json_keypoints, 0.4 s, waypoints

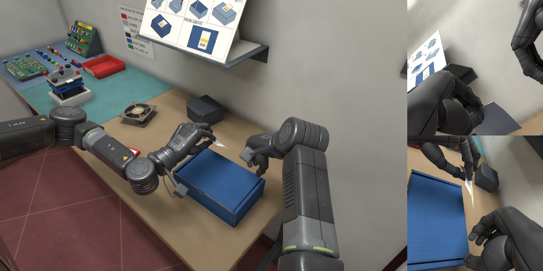R 592 -184 143, 3 5 -100, 50 87 5, 20, tips 15 29 124, 21 65 125, 4 65 126, -12 65 122, -28 67 109. L 581 -38 170, 85 -4 -53, -53 4 -85, 0, tips 15 -40 123, 21 -51 125, 4 -53 124, -12 -48 121, -28 -49 109. Base. Camera 167 -395 643, 56 52 -64, 66 -75 -3
{"right": {"points": [588.8, -189.5, 262.6, 582.0, -201.2, 141.7, 601.9, -166.5, 143.9], "thumb": [14.8, 29.4, 124.5], "index": [21.1, 64.5, 125.4], "middle": [4.0, 64.6, 125.6], "ring": [-12.4, 65.3, 121.9], "little": [-27.6, 66.6, 109.4]}, "left": {"points": [479.3, -32.2, 233.7, 575.4, -37.2, 161.4, 586.0, -37.9, 178.4], "thumb": [15.2, -40.4, 123.5], "index": [21.3, -50.7, 125.2], "middle": [4.4, -52.7, 124.3], "ring": [-12.0, -48.3, 120.7], "little": [-28.1, -49.4, 109.2]}, "base": [0.0, 0.0, 0.000]}

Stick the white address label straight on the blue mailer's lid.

{"right": {"points": [588.8, -190.0, 262.2, 582.1, -201.5, 141.3, 601.7, -167.3, 143.4], "thumb": [15.0, 29.8, 124.6], "index": [21.1, 64.5, 124.8], "middle": [4.0, 64.2, 125.1], "ring": [-12.4, 65.2, 122.0], "little": [-27.7, 66.6, 109.4]}, "left": {"points": [429.7, -107.8, 226.6, 528.8, -108.6, 158.3, 538.8, -108.8, 175.6], "thumb": [16.2, -50.1, 119.7], "index": [19.8, -42.7, 122.4], "middle": [4.6, -48.8, 122.4], "ring": [-12.0, -47.5, 120.7], "little": [-27.9, -50.3, 109.2]}, "base": [0.1, 0.5, 0.000]}
